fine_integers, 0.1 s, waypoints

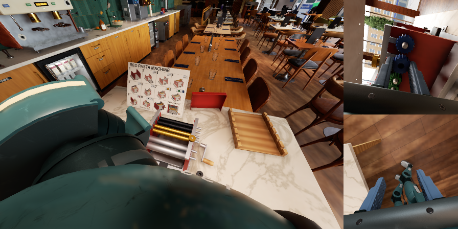R 255 -425 253, -3 0 -100, -82 -57 3, 59. L 169 387 117, 51 -86 1, 0 -1 -100, 30. Base. Head 48 46. Camera 82 60 572, 46 52 -72, 75 -66 0
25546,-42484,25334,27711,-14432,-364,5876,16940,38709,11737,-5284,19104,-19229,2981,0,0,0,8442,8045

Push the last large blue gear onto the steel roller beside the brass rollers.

25558,-42449,25250,27709,-14429,-375,5876,17495,38057,11652,-5304,19149,-19332,6,-5,-5,-2,8417,8045
